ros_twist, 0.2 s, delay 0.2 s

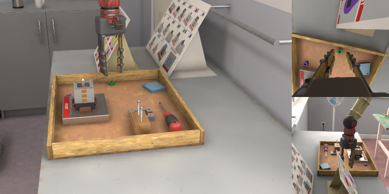R 567 408 68, 0 -1 -100, 92 39 0, 43. Base. Camera 616 -842 494, 5 92 -40, 100 -5 0

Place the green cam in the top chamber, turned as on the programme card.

twist: {linear: {x: 0.001, y: 0.000, z: -0.068}, angular: {x: 0.00, y: 0.00, z: 0.00}}
gripper: {position: 0.043}
cmd_vel: {linear: {x: 0.000, y: 0.000}, angular: {z: 0.00}}
